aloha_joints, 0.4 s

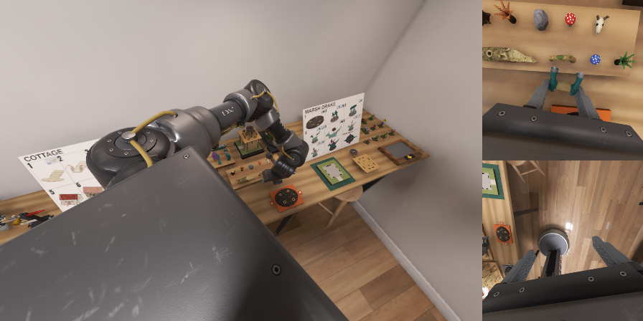R joints 131 33 -122 104 -75 31 156, 513 -279 449, 0 0 -100, 0 -100 0, 110. L joints 78 23 -124 92 -67 -22 46, 476 289 46, 7 28 -96, 90 -44 -7, 50. Torso joints 921. Base. Head 50 53. Camera 98 58 759, 39 47 -80, 77 -64 0
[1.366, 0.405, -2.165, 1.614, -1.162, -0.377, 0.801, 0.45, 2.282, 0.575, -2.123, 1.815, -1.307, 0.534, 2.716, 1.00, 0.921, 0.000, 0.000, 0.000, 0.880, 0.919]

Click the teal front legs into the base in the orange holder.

[1.416, 0.364, -2.231, 1.724, -1.147, -0.283, 0.392, 0.36, 2.282, 0.575, -2.123, 1.815, -1.307, 0.534, 2.717, 1.00, 0.921, 0.000, 0.000, 0.000, 0.880, 0.919]
